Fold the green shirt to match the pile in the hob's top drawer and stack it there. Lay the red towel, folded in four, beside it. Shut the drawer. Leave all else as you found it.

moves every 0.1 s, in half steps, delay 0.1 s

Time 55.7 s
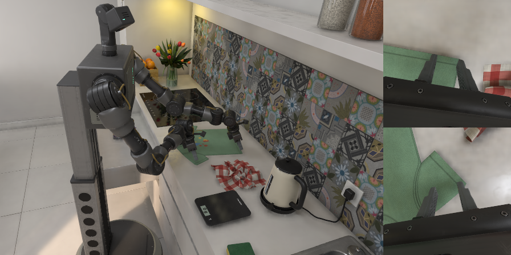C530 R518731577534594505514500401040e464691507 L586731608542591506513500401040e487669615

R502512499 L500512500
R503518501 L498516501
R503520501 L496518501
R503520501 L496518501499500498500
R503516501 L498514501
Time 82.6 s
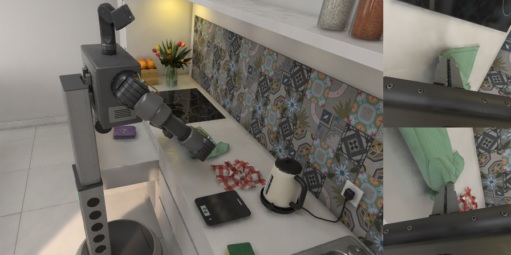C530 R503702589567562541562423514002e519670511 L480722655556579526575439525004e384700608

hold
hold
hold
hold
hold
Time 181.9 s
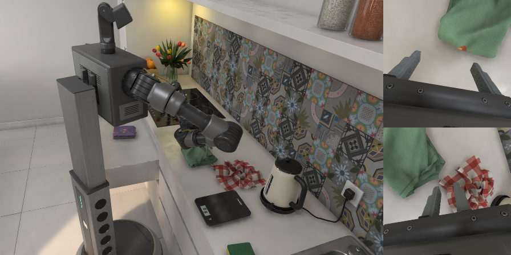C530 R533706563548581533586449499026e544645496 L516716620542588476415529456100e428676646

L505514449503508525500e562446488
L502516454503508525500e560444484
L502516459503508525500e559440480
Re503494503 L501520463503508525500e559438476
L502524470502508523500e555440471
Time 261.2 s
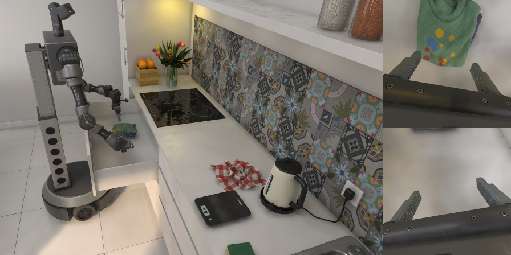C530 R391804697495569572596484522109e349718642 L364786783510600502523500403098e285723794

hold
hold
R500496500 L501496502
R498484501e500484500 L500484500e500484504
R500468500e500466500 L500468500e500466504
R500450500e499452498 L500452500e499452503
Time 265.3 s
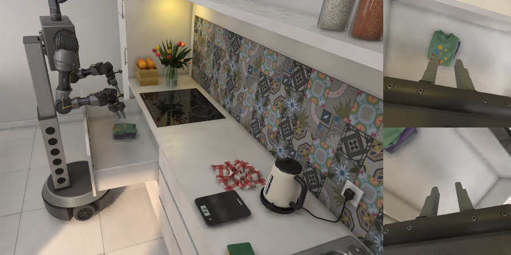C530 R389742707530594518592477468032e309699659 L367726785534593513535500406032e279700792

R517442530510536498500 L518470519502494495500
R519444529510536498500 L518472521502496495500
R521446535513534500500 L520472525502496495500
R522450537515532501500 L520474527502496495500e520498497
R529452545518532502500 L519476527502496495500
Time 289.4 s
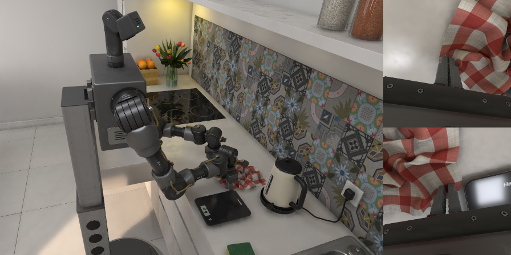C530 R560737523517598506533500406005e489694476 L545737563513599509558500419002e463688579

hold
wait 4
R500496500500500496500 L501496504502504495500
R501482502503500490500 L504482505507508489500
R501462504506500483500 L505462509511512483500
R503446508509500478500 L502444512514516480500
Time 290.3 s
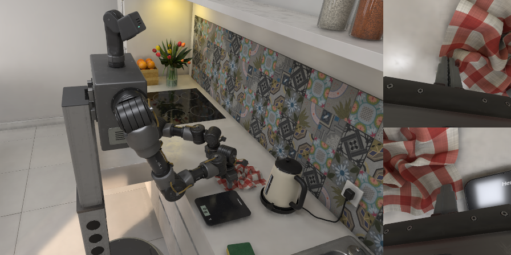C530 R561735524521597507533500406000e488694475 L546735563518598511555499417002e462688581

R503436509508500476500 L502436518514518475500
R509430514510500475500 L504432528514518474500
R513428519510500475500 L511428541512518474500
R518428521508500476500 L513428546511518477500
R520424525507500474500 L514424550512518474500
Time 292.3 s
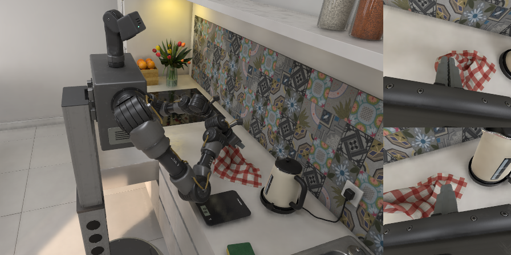C530 R572684537569568525533500406000e512684460 L553683589570567525533500406002e460681618

L500500500
hold
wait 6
R494514496498500505536
R486528492496500512500
R475548490492500520500
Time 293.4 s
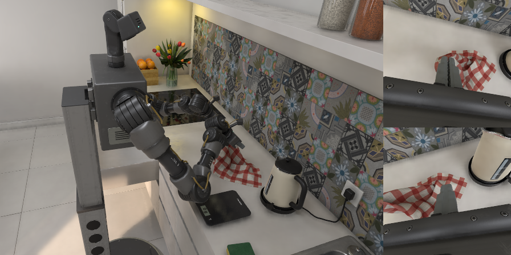C530 R571684537569568524533500406000e511684460 L554684589570567525533500406002e460681618

R470558488492500524500
R467566486491500527500e436532545
R467566485491500527500
R467564485489502528500
R468564482489502528500
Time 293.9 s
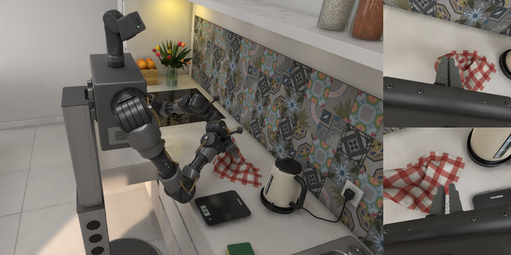C530 R565698534554582520534500406016e496692470 L553684589570567525533500406002e460681618

R471560485491500527500
R472554487492500524500
R477542489492500520500
R484530491494500513500
R490516495
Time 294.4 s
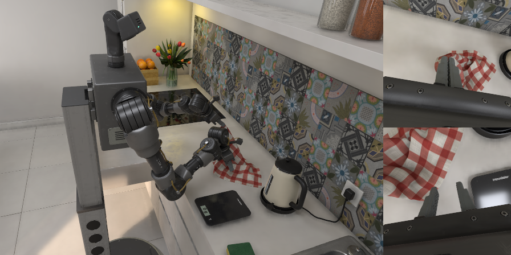C530 R558712531535593513533500406036e488694476 L553684589570567525533500406002e461681618

R497506497499500503500
R499500498
hold
hold
R486506509499500503500
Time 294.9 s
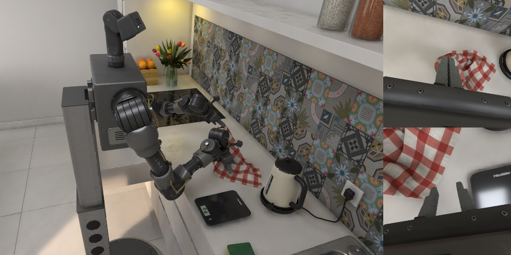C530 R557714530532594512534500406036e487695477 L553684589570567525533500406002e460681618

R471512519498500505500
R455518529498500507500
R449520534496502508500
R447522535497500510500
R449522534497500510500
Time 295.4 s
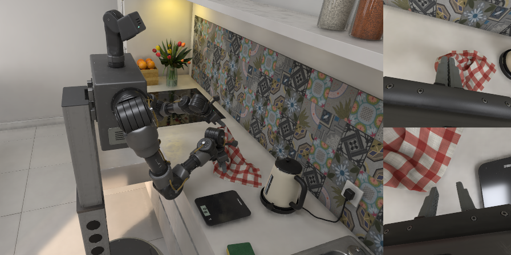C530 R549717535529595510533500406036e485695478 L553684589570567525533500406002e460681618

R453520530499500509500
R464516524498500505500
R478510515
hold
R498500501501500502500
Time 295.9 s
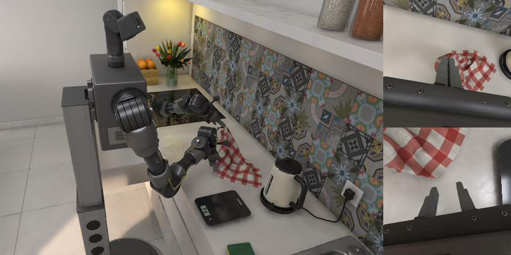C530 R540721541524597508533500406036e482695480 L553684589570567525533500406002e460681618

hold
hold
hold
L512506510500504500500
L529512521501506502500
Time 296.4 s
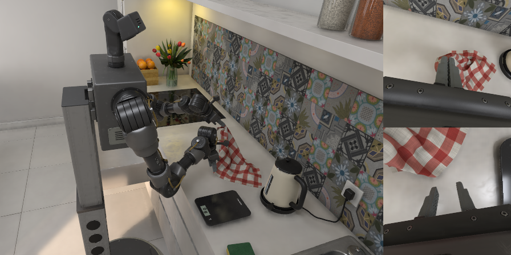C530 R539721542523597508533500406036e482695480 L554684589570567525533500406002e460681618

L547522534500508504500
L558530541500510504500
L560542546498512505500
L558546547500514504500
L555552544498514505500
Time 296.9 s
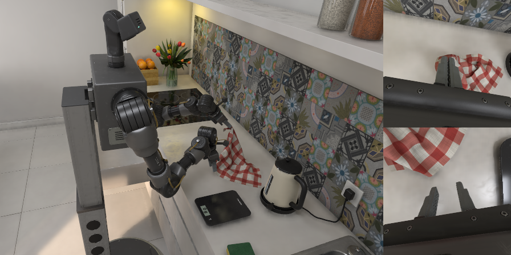C530 R539721542523597508533500406036e482695480 L566691598569570518525500403002e461685609

L551556541498514507500
L546564538499512509500
L543568535500512511500
L537572531498510511500
L534574528498510511500
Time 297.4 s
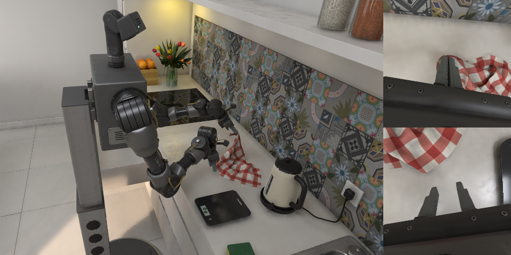C530 R539721542523597508533500406036e482695480 L577706607565576510515501401002e466683605

L526572524499510509500
L522566520499510509500
L514554514
L510538509500504504500
L504522505
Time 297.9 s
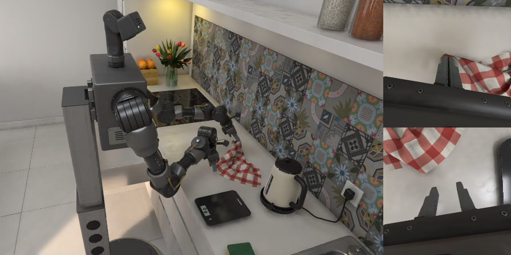C530 R539721542523597508533500406036e482695480 L583722612560580505508500400002e473677607

hold
hold
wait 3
L502500495 B500500501
R499500503 L504500492500502500500 B500500504
R498500507500498500500 L507500489 B500500509
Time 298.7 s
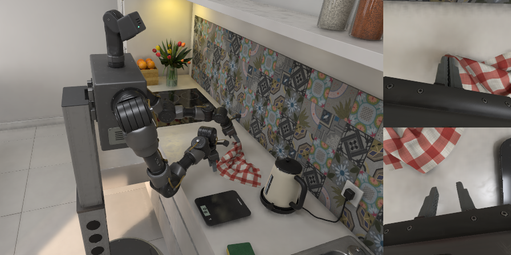C530 R539721542523597508533500406036e482695480 L583724612559581505508500400002e474676607

R499498513 L507500489500504500500 B500500513
R495498517500496500500 L509500484 B500500516
R495500517500496500500 L513498478500504500500 B500500518
R496500512 L520498467500506500500 B500500521
R497500510500498500500 L524498461500508500500 B500500522
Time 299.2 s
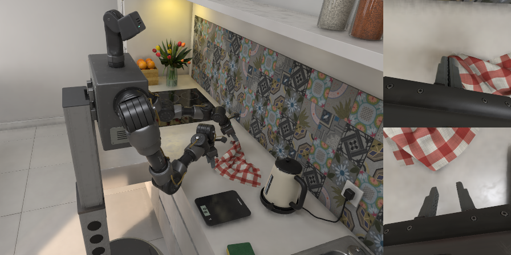C530 R537721550522597510539500408036e484695485 L581724616559581506510500400002e472675608

R498500507500498500500 L526500456500508500500 B500500523
R498500505 L528500455500508500500 B500500522
L530498453500508500500 B500500522
L529500451500508500500 B500500520
R502500495 L528498454500508500500 B500500518
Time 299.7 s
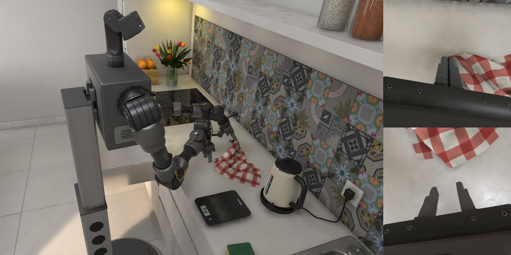C530 R533721561521597511548500412036e486694491 L579724619559581507511500401002e471670607

R504500492500502500500 L526500454500508500500 B500500514
R504500488 L525498459500508500500 B500500511
R506500487500504500500 L523500464500506500500 B500500507
R507500485 L517498472500504500500
R507500485500504500500 L513498476500504500500
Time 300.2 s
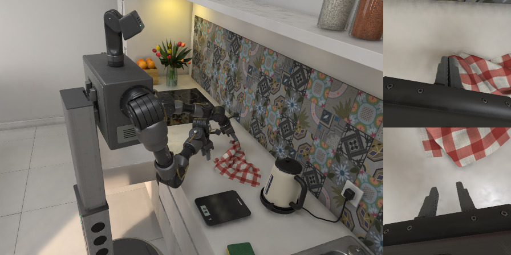C530 R532721565521597512551500414036e487695493 L581724616559581506510500400002e473665605

R504500488 L508500482
R503500490500502500500 L508500486500504500500
L504500494500502500500
hold
L500500500
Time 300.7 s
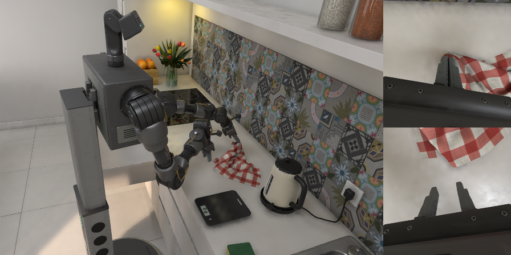C530 R533721562521597512549500413036e487695492 L583724612559581504507500400002e476663603

hold
hold
R501500504500506500506 L500500500500502500500
R502500510501514502500 L500500500500504500500
R502500518503522501500 L498500501499508498500
R505500524503528501500 L498500501499510498500
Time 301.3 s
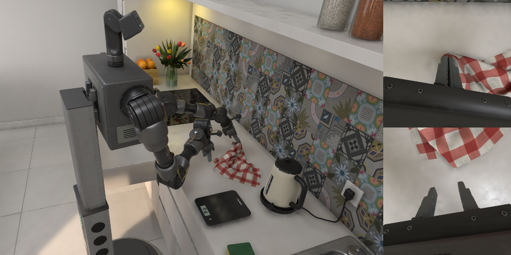C530 R533722563521597511544500410042e488695492 L583724612559581503506500400002e476662603

R507500525503530501500 L498502501499512498500
R507500525501530504500 L502500499499512498500
R507502525503530503500 L500500500499512498500
R509502524503530503500 L500498500499510498500
R508502523503530503500 L500500500499510498500
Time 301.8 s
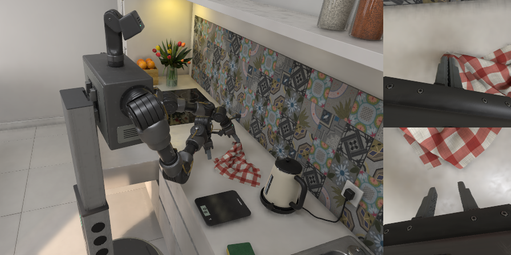C530 R535722569521597507520503402042e493692497 L583724612560580497496500400002e476661605

R510500522503530503500 L500500500499512498500
R511502519503530501500 L500498500499512498500
R514502516503530501500 L498500501500512500500
R516504513501532504500 L500500500500510500500
R516504513500530504500 L500500500499510498500
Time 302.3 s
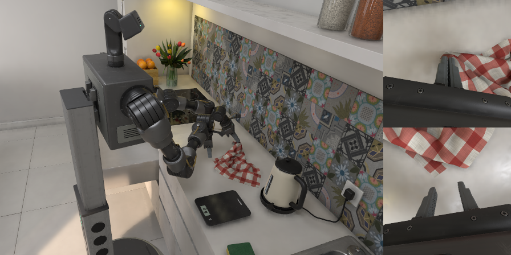C530 R538723574521598504494505400042e498689501 L583724613561579492487500401002e477659607

R516504515500530504500 L500498500499510498500
R516506515499530503500 L498500501499512498500
R518508515499530503500 L500500500499512498500
R518508515499530503500 L500500500499512498500
R518508515500530504500 L500500500500510500500
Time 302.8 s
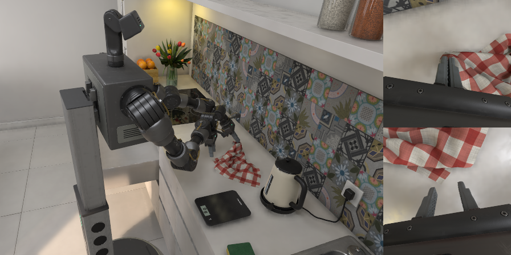C530 R542724577518598498469503405042e501684508 L583724613561578486478499402002e480655609

R518510515500530504500 L500498500502510499500
R517512513500530504500 L499498503501510497500e512476504
R518510515499530503500 L500498500499512498500
R517510513499528503500 L499500498499510498500
R517510513499526503500 L500500494500510500500
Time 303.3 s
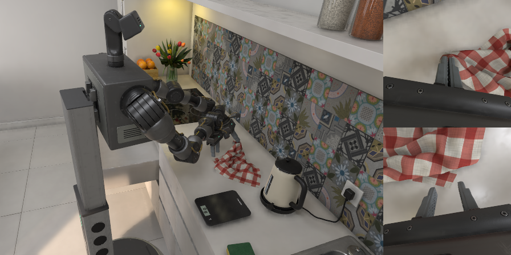C530 R547727581513599493446501416042e504679515 L583724613561577480469500405002e483648610

R514510508499520503500 L498502501500506500500
R511506507501514502500 L498500501500506500500
R505502502500508500500 L498500501
hold
hold
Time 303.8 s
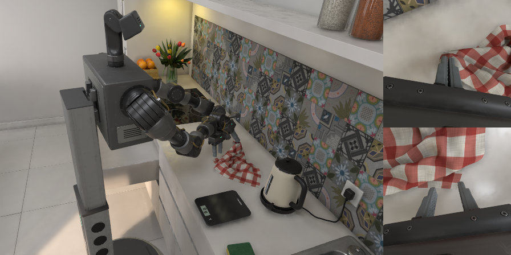C530 R549729583510599491435500424042e505674520 L583724613560577478465500406002e483648609

hold
hold
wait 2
Re504502494
hold
R502502499
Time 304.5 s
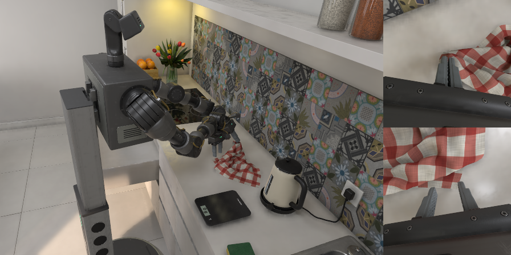C530 R549728583511599490435500424042e506674520 L583724613560577478465500406002e483648609

R506508498501502502500
R510516498501506502500e509492501
R512522498500508500500e513492500
R511526496500510500500e511492500
R508530497502510499500
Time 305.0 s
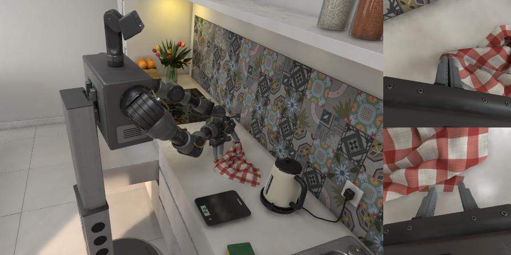C530 R551732582510599490432500427042e507673520 L583724613560577478465500406002e483648609

R506528498502508499500
R500524500
R500518500
hold
hold
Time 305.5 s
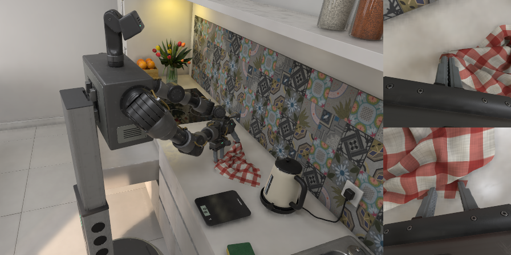C530 R552737582510599490429500430042e508672521 L583724613560577478465500406002e483648609

hold
R499506498500500500493
hold
hold
hold
R499506498498500501495
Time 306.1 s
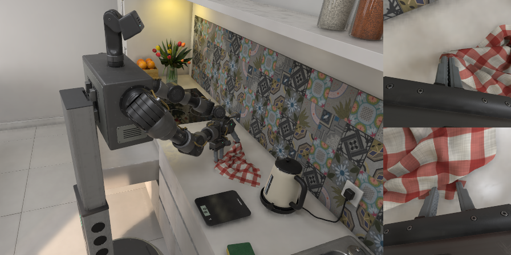C530 R552737582510599491429501430035e508672520 L583724613560577478465500406002e483648609

hold
hold
hold
R499506498500500500495
hold
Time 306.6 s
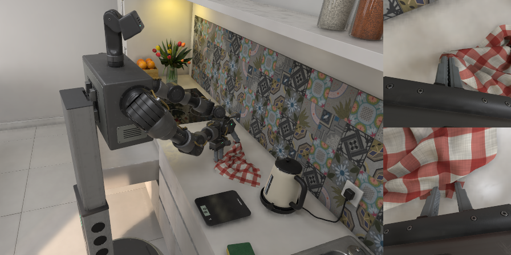C530 R552737582510599490429500430030e508672521 L583724613560577478465500406002e483648609

hold
hold
R499506498500500500494
hold
hold
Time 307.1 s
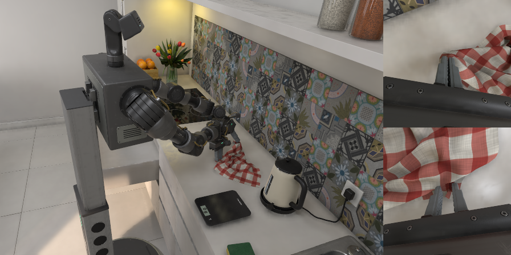C530 R552737582510599491429501430020e508672521 L583724613560577478465500406002e483648609

hold
R499506498501500502495
hold
hold
hold
R499506498498500501495
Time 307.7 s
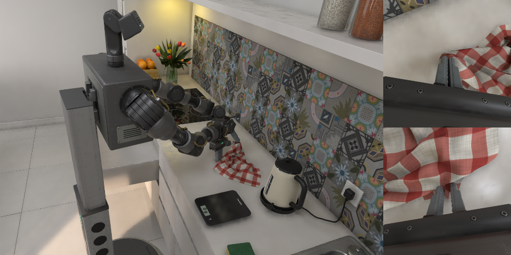C530 R552737582509599491429500430015e508672520 L583724613560577478465500406002e483648609

hold
hold
hold
R499506498500500500497
hold
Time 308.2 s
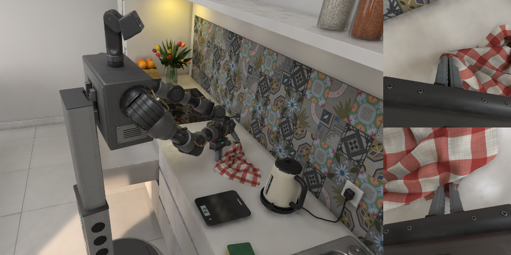C530 R552737582509599491429500430010e508672521 L583724613560577478465500406002e483648609

hold
hold
R499506498500500500495
hold
hold
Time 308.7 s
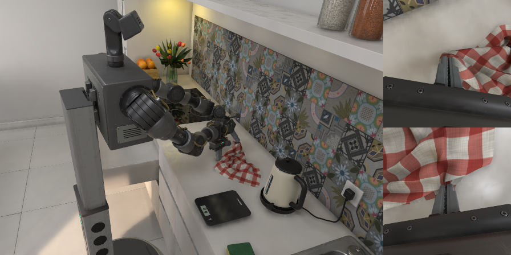C530 R552737582510599491429500430002e508672521 L583724613560577478465500406002e483648609

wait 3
R504496494496496495500 L502492510499496498500e490518502
R507486489494490489500 L498486507499494498500e476538505
R513472483491482482500 L490480502500492500500e462562506
R514460480491476480500 L483476495498490501500e455568504
R516452479492472477500 L481468501497488499500e455562500
